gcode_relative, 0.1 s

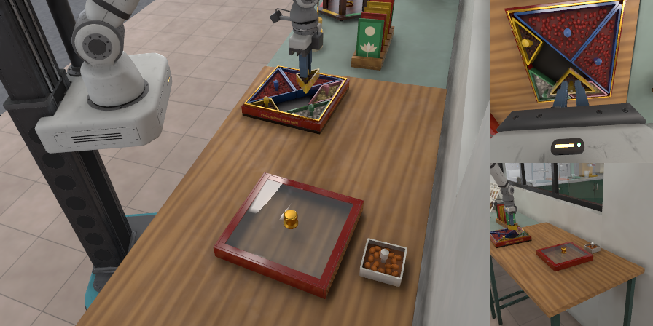R 566 87 113, 1 0 -100, 49 87 1, 14. Camera 442 -987 741, -5 75 -66, 100 -1 -9

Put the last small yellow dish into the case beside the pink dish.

G91 G1 X-0.2 Y0.0 Z-3.3 A0.0 B0.0 C0.0 S0.9
